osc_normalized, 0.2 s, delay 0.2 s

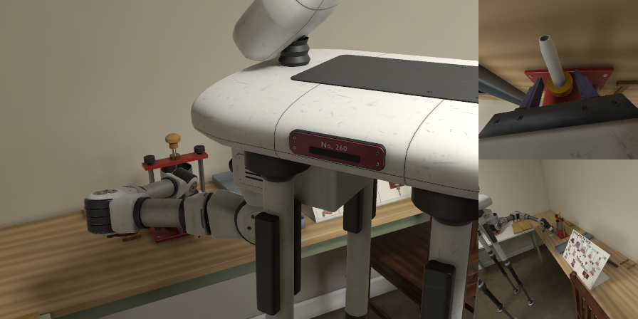R 741 -322 51, 31 -40 -87, 49 85 -21, 60. Base. Camera -330 824 894, 56 -74 -38, -81 -59 -5

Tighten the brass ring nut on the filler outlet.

[0.004, 0.002, 0.010, -0.431, 0.243, 0.007, -0.09, 0.000, 0.000, 0.000]
